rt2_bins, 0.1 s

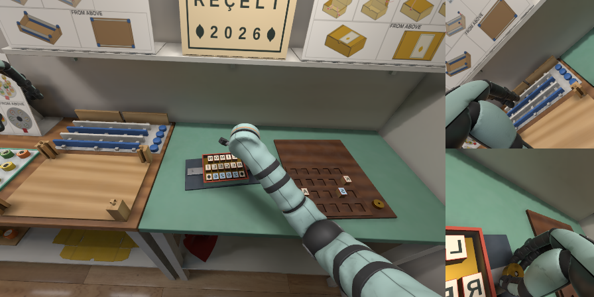R 604 -188 27, 0 0 -100, 60 -80 0, 18, tips 18 25 104, 20 54 105, 5 57 105. L 524 304 327, 0 0 -100, -100 0 0, 81, tips 13 10 103, 18 -89 104, 3 -90 105. Base. Camera 210 -10 508, 70 -11 -70, -13 -99 3

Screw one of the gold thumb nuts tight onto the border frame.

0 128 128 128 128 128 128 118 126 125 128 128 128 128 128 128 128 128 128 128 128 128 128 0 128 128 128 128 128 128 128 128 128 128 128 128
